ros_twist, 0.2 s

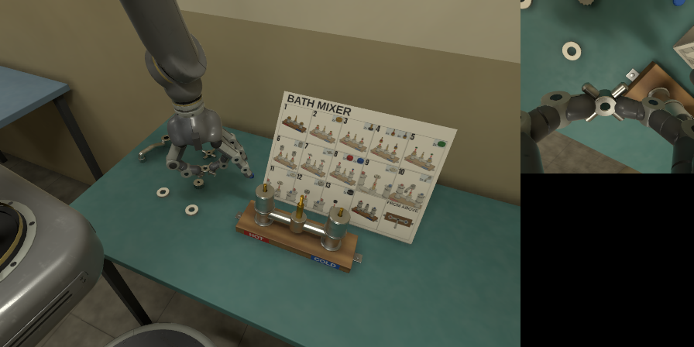R 460 -5 161, 6 -5 -100, 69 -72 8, 18, tips 0 -24 158, 30 95 176, 0 17 160, -30 95 177. Camera 72 -367 661, 62 34 -70, 49 -87 1

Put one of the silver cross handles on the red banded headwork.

twist: {linear: {x: 0.064, y: -0.206, z: 0.090}, angular: {x: 0.00, y: -0.01, z: 0.29}}
gripper: {position: 0.003}
thumb: {thumb_x: 0.000, thumb_y: 0.000, thumb_z: 0.000}
index: {index_x: 0.000, index_y: 0.000, index_z: 0.000}
middle: {middle_x: 0.000, middle_y: 0.000, middle_z: 0.000}
ring: {ring_x: 0.000, ring_y: 0.000, ring_z: 0.000}
